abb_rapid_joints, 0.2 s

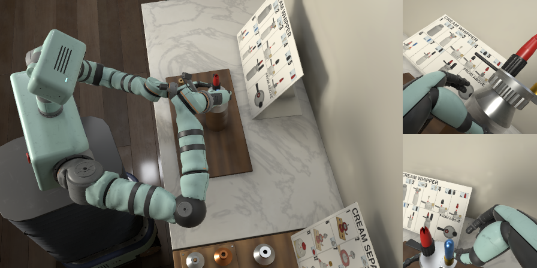R joints 89 65 -50 118 88 -90 133, 556 -98 301, 20 57 -80, 94 -34 -1, 20, tips 13 17 105, 13 62 106, 5 37 61. L joints 33 24 -36 113 -5 -45 145, 557 1 136, 45 -89 -9, -89 -45 0, 81, tips 13 9 104, 20 -91 103, 5 -88 106. Torso joints 184. Base. Camera 235 -810 1469, 16 45 -88, 92 -38 -3
T_ROB_R: MoveAbsJ [88.8,65.2,-49.8,117.7,88.4,-89.6,133.5], vmax, fine, tool0;
T_ROB_R: g_MoveTo 19.9;
T_ROB_R: Set_thumb [12.8,17.0,104.5];
T_ROB_R: Set_index [12.6,62.2,105.8];
T_ROB_R: Set_middle [4.9,36.7,61.2];
T_ROB_L: MoveAbsJ [33.2,24.3,-36.1,112.9,-4.9,-44.8,144.9], vmax, fine, tool0;
T_ROB_L: g_MoveTo 80.6;
T_ROB_L: Set_thumb [13.4,8.9,103.8];
T_ROB_L: Set_index [19.9,-91.4,103.2];
T_ROB_L: Set_middle [5.1,-88.2,105.9];
Set_torso [183.6];
Set_base [0.0,0.0,0.0];

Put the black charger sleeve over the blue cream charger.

T_ROB_R: MoveAbsJ [88.9,65.3,-49.7,117.7,88.6,-89.7,133.4], vmax, fine, tool0;
T_ROB_R: Set_thumb [12.7,17.0,104.5];
T_ROB_R: Set_index [12.6,62.0,105.8];
T_ROB_R: Set_middle [4.7,37.1,61.9];
T_ROB_L: MoveAbsJ [31.3,28.5,-35.7,116.7,-3.9,-44.7,146.3], vmax, fine, tool0;
T_ROB_L: Set_thumb [12.8,10.1,103.3];
T_ROB_L: Set_index [19.9,-89.4,104.2];
T_ROB_L: Set_middle [5.1,-89.2,104.9];
Set_base [0.0,0.1,0.0];
